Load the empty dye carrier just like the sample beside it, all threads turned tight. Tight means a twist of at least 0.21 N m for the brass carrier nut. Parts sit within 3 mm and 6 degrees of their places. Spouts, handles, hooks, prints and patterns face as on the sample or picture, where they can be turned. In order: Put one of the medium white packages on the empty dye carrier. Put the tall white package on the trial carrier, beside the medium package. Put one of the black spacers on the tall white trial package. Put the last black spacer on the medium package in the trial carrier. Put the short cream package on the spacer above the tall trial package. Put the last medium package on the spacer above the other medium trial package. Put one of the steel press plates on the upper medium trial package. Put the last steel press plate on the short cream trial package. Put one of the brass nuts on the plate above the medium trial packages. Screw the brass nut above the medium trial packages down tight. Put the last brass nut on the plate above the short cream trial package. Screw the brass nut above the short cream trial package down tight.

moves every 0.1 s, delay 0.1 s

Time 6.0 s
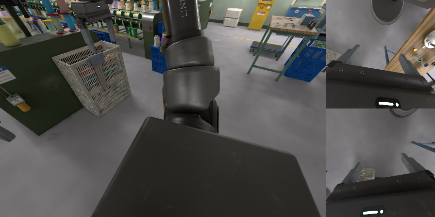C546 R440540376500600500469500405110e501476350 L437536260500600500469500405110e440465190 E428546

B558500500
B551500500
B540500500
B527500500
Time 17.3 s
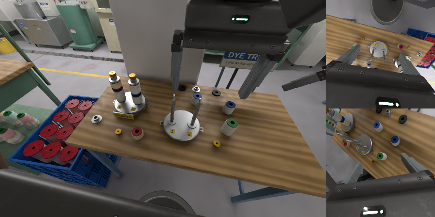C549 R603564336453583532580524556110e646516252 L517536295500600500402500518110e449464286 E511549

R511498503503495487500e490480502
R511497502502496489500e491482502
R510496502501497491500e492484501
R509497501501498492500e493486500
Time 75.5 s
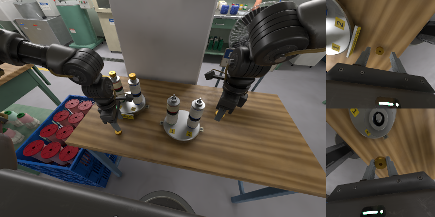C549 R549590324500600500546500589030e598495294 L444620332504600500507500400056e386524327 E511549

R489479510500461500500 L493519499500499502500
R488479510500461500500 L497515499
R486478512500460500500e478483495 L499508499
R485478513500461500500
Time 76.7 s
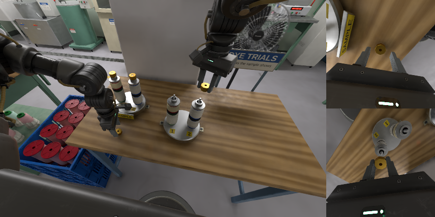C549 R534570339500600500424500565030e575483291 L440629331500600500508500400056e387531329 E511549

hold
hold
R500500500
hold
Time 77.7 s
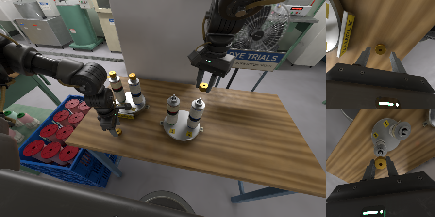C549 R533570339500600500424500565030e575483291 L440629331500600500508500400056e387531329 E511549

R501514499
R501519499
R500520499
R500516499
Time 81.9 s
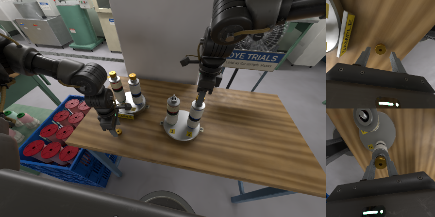C549 R533585339500600500537500593030e581497301 L440629331500600500508500400056e387531329 E511549

R501500499500556500500
R501500499500555500500e501501500
R501500499500555500500
R501500498500555500500e501501500
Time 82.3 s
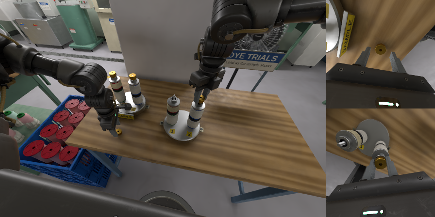C549 R533585339500600500595500531030e582500303 L440629331500600500508500400056e387531329 E511549

R500500498500555500500e500498498
R500500498500555500500
R500500498500556500500e500499500
R500500498500555500500e500498499
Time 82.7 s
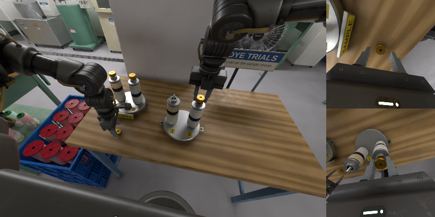C549 R533585339500600500593500464030e582500303 L440629331500600500508500400056e387531329 E511549

R500500499500556500500
R500500499500555500500e499499499
R500500499500555500500
R499500499500555500500e499500500
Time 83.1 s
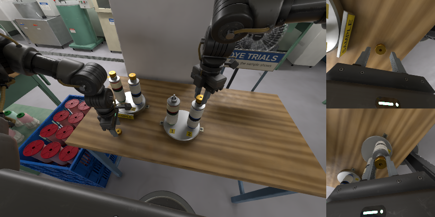C549 R534585339500600500541500409030e582500303 L440629331500600500508500400056e387531329 E511549

R499500499500556500500e499498499
R499500499500555500500
R499500499500555500500e500500501
R499500500500555500500e499499500
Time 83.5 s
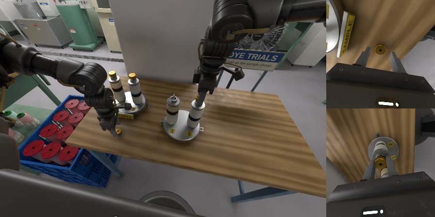C549 R533585339500600500466500406030e582500303 L440629331500600500508500400056e386531329 E511549

R500500500500556500500
R500500500500556500500e501505502
R500500500500553500500e499499499
R500500500500533500500
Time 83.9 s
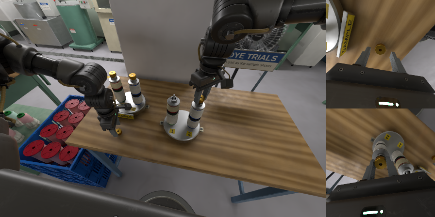C549 R533585339500600500406500466030e582500303 L440629331500600500508500400056e387531329 E511549

R500500500500514500500
hold
hold
R500500500500500500517
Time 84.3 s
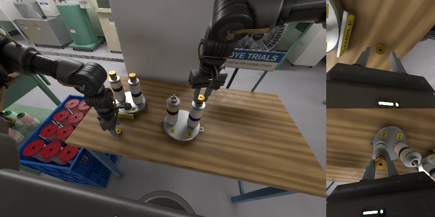C549 R533585339500600500401500486030e582500303 L440629331500600500508500400056e387531329 E511549

hold
hold
hold
R500500500500496500500
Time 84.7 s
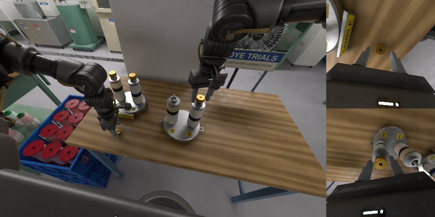C549 R533585339500600500401500486047e582500303 L440629331500600500508500400056e387531329 E511549

R500500500500478500500
R500500500500458500500e496491496
R500500500500447500500
R500499499500444500500
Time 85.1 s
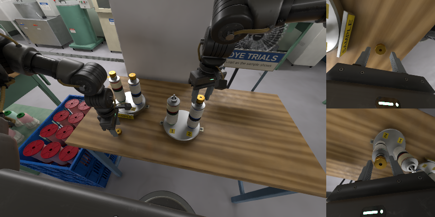C549 R533585339500600500413500450047e581498302 L440629331500600500508500400056e387531329 E511549

R500500499500443500500e494490494
R500500500500443500500
R500500500500444500500
R500499500500445500500e493489494
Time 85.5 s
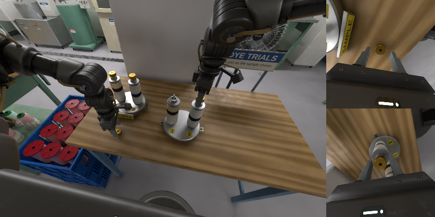C549 R533585339500600500465500406047e579495300 L440629331500600500508500400056e387531329 E511549

R501500500500445500500
R500500500500445500500
R500500500500444500500e493491494
R500500500500444500500
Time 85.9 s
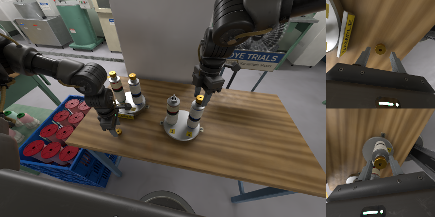C549 R533585339500600500541500409047e577491298 L440629331500600500508500400056e387531329 E511549

R500499500500444500500
R500500499500444500500
R501500500501444500500e498496497
R500500500500444501500e502500499
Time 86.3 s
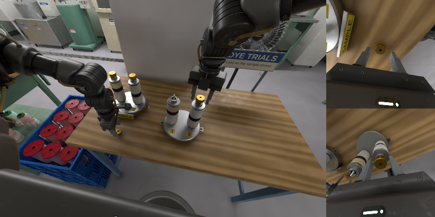C549 R533585339500600500594499465047e573488296 L440629331500600500508500400056e387531329 E511549

R500500500500444501500e502501500
R501500500500444500500
R501500500500444500500e500499500
R499499499500445500500e501501501
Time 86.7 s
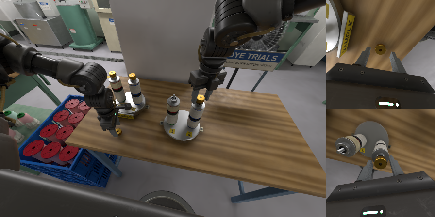C549 R533585339500600500591500542047e573487295 L440629331500600500508500400056e386531329 E511549

R500500500500445500500e502502501
R501500500500444500500
R500500500500444500500e501501501
R499499500500444500500
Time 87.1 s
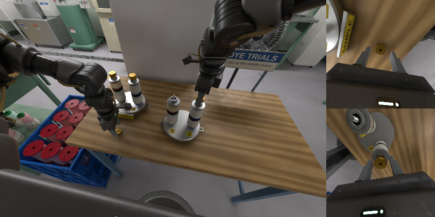C549 R534585339500600500535500594047e573487295 L440629331500600500508500400056e387531329 E511549

R500500500500444500500e502501501
R501500500500445500500
R500500500500444500500e502502501
R500500500500447500500
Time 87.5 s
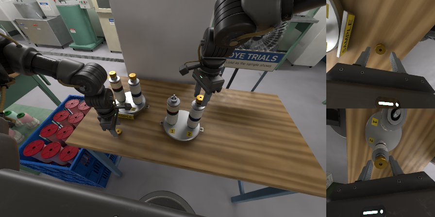C549 R533585339500600500450500587047e573487295 L440629331500600500508500400056e387531329 E511549

R500500500500465500500
hold
R500500499500498500500
R500500499500500500460
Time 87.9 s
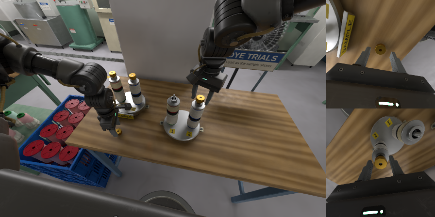C549 R533585339500600500420500560047e573487295 L440629331500600500508500400056e387531329 E511549

R500500500500500500460
R500499500500500500460
R500500500500500500463
hold
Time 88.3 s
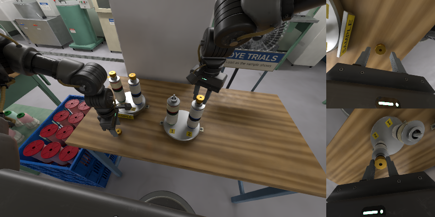C549 R533585339500600500420500560030e573487295 L440629331500600500508500400056e387531329 E511549

hold
R500500500500504500500
R500500500500523500500
R500500500500543500500
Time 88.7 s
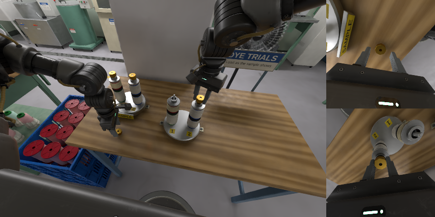C549 R533585339500600500427500569030e573487296 L440629331500600500508500400056e387531329 E511549

R500500500500554500500
R501500500500557500500
R501500500500556500500
R501500499500557500500
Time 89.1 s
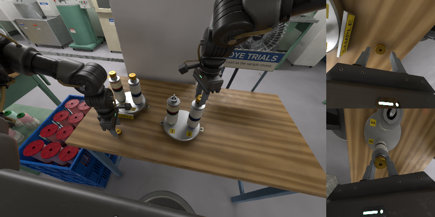C549 R533585339500600500486500599030e576490297 L440629331500600500508500400056e387531329 E511549

R501500499500557500500
R500500499500557500500e506508505
R500500499500557500500
R500500499500556500500
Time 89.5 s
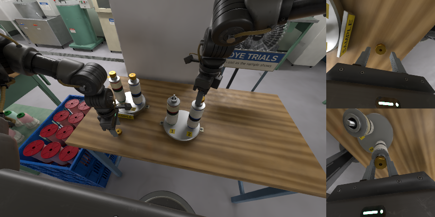C549 R533586339500600500562500579030e579495300 L440629331500600500508500400056e387531329 E511549

R500500499500556500500
R500500499500557500500
R500500499500556500500e504508504
R500500499500557500500
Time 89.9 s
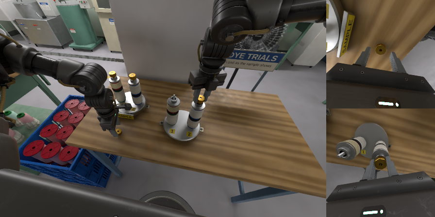C549 R533586339500600500599500512030e582499302 L440629331500600500508500400056e387531329 E511549

R500500499500557500500e500499499
R500500499500557500500
R500500499500558500500e499498499
R500500499500557500500e500499500
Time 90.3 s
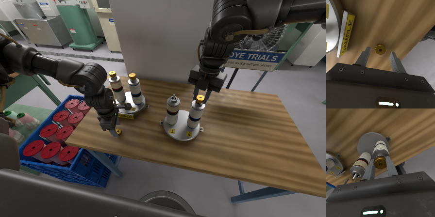C549 R533585339500600500578500437030e582500303 L440629331500600500508500400056e387531329 E511549

R500500499500556500500e499500500
R500500499500557500500e499499499
R500500499500558500500
R500500499500557500500e500500500
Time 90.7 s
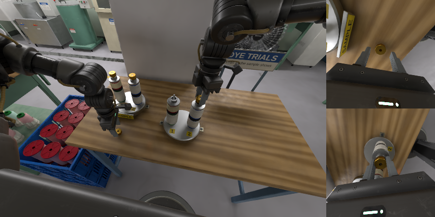C549 R533585339500600500510500400030e582500303 L440629331500600500508500400056e387531329 E511549

R500500499500557500500e499499500
R500500499500557500500
R500500500500557500500e500500500
R500500500500556500500e499499500
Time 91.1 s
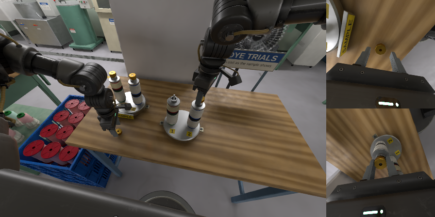C549 R533586339500600500435500424030e582500303 L440629331500600500508500400056e387531329 E511549

R500500500500557500500
R500500500500554500500
R500500500500536500500
hold
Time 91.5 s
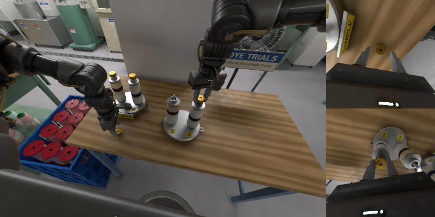C549 R533586339500600500401500489030e583502304 L440629331500600500508500400056e387531329 E511549

hold
hold
R500500500500500500517
hold
hold
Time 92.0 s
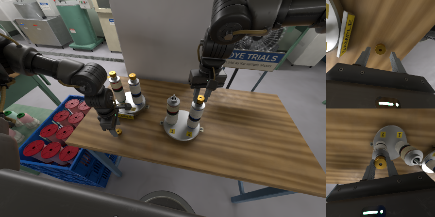C549 R533586339500600500400500494040e583503304 L440629331500600500508500400056e387531329 E511549

hold
hold
hold
R500500499500488500500e499495497
R500500499500467500500
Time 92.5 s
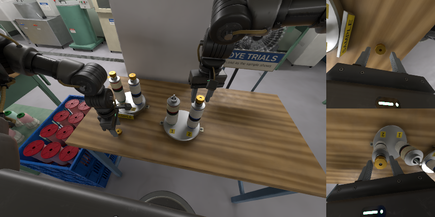C549 R533586339500600500400500493047e583503304 L440629331500600500508500400056e387531329 E511549

R500499500500451500500
R500499500500445500500e496490495
R501500500500445500500
R501500500500444500500
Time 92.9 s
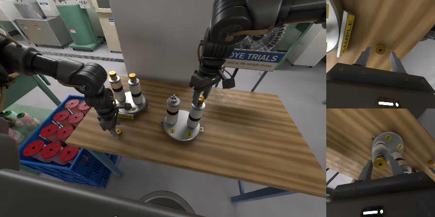C549 R533586339500600500426500433047e582500303 L440629331500600500508500400056e387531329 E511549

R500500500500444500500e494490494
R500500500500444500500
R500499499500444500500
R500499499500444500500e494489494
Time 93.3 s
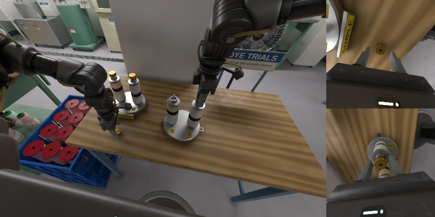C549 R533586339500600500495500400047e580495301 L440629331500600500508500400056e387531329 E511549

R500500500500444500500
R500500500500444500500
R500500500500444500500e493490494
R500499500500444500500
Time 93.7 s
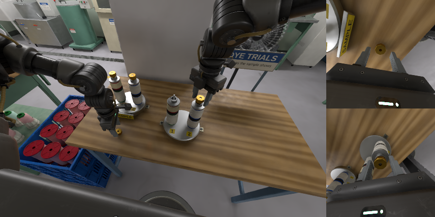C549 R533586339500600500568500426047e577492298 L440629331500600500508500400056e387531329 E511549

R500499500500444500500
R500500500500445501500
R500500500500445501500e498497497
R500500500500444500500
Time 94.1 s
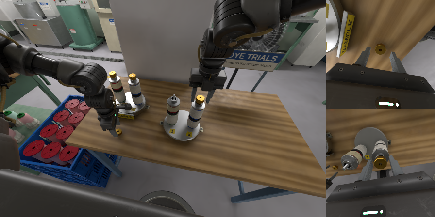C549 R533586339500600500600500495047e574488296 L440629331500600500508500400056e387531329 E511549

R500500500500444500500e499499499
R500500500500444500500
R500500500500444500500e503501501
R501500499500444500500
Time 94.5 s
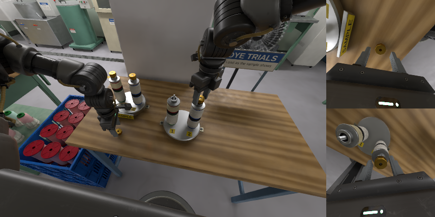C549 R533586339500600500574500567047e573487296 L440629331500600500508500400056e387531329 E511549

R500500500500444501500e503502501
R500500500500444500500
R500500500500445500500e501500500
R500499499500445500500e501500500
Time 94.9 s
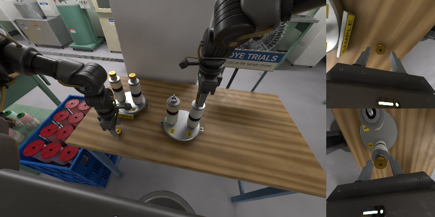C549 R533586339500600500495500600047e573487295 L440629331500600500508500400056e387531329 E511549

R500500500500444500500e502501500
R500500500500443500500e501501500
R500500500500455500500
R500500500500476500500
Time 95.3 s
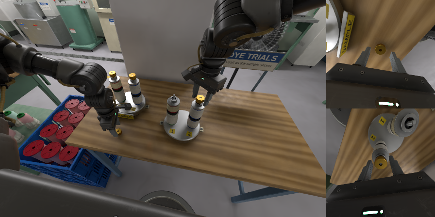C549 R533586339500600500433500575047e573488296 L440629331500600500508500400056e387531329 E511549

hold
hold
R500499500500501500460
R500499500500501500460
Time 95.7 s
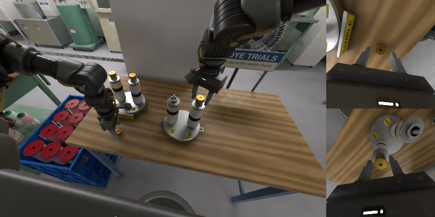C549 R533586339500600500425500566047e573487295 L440629331500600500508500400056e387531329 E511549

R500500500500500500460
R500500499500500500465
hold
hold
R500500499500512500500
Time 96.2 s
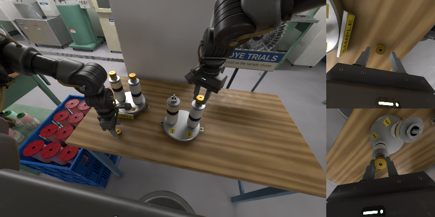C549 R533585339500600500425500566030e573487295 L440629331500600500508500400056e387531329 E511549

R500500499500533500500
R500500499500549500500
R500500499500555500500
R500500499500557500500
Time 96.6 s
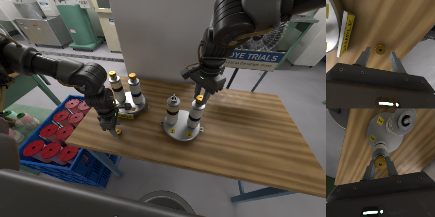C549 R533585339500600500455500589030e575489297 L440629331500600500508500400056e387531329 E511549

R500500499500556500500
R500500499500556500500e507508505
R500500499500556500500
R500500499500556500500
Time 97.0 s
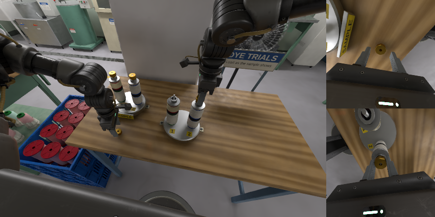C549 R533586339500600500532500595030e578493299 L440629331500600500508500400056e387531329 E511549

R500500499500556500500
R500500499500555500500
R500500499500556500500e505508504
R500500499500556500500
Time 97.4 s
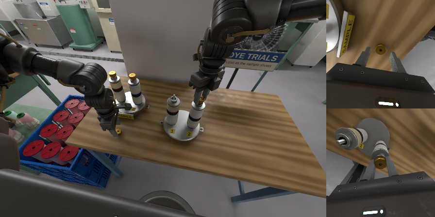C549 R533586339500600500590500544030e581498302 L440629331500600500508500400056e387531329 E511549

R500500499500556500500
R500500499500556500500e501502501
R500500499500556500500
R500500499500556500500e501502501
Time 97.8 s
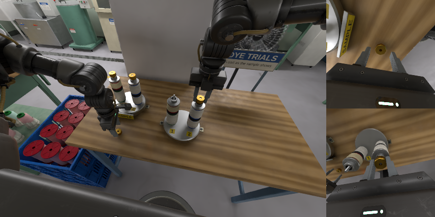C549 R533586339500600500595500467030e582500303 L440629331500600500508500400056e386531329 E511549

R500500499500556500500e499498499
R500500499500556500500
R500500499500556500500e500501500
R500500499500557500500e499499499
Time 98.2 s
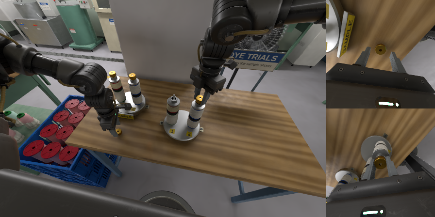C549 R533586339500600500535500406030e582500303 L440629331500600500508500400056e387531329 E511549

R500500499500556500500
R500500499500556500500e500500500
R500500499500557500500e499499500
R500500499500556500500
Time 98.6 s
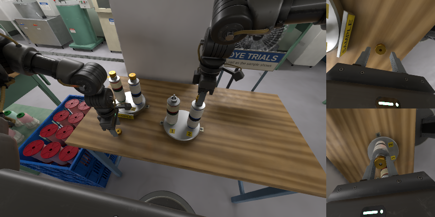C549 R533586339500600500467500406030e582500303 L440629331500600500508500400056e387531328 E511549

R500500499500556500500e500500500
R500500499500556500500
R500500499500557500500e501503502
R500500499500544500500
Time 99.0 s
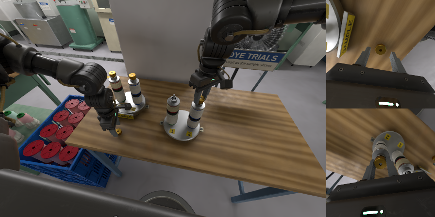C549 R533586339500600500406500466030e583501303 L440629331500600500508500400056e387531329 E511549

R500500499500524500500
hold
hold
R500500499500500500517
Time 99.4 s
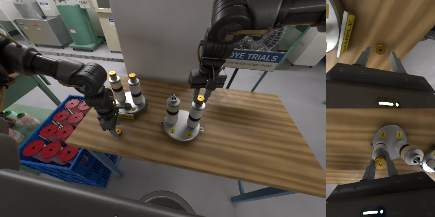C549 R533586339500600500400500496030e583502304 L440629331500600500508500400056e387531329 E511549

hold
hold
hold
R500500501500496500500
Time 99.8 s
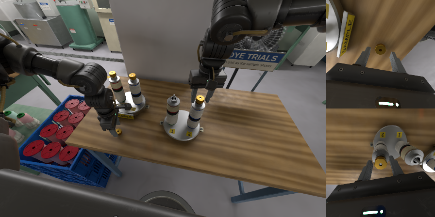C549 R533586339500600500400500496047e583502304 L440629331500600500508500400056e387531329 E511549

R500500501500478500500
R500500500500458500500
R500499499500446500500e496489494
R501499499500444500500
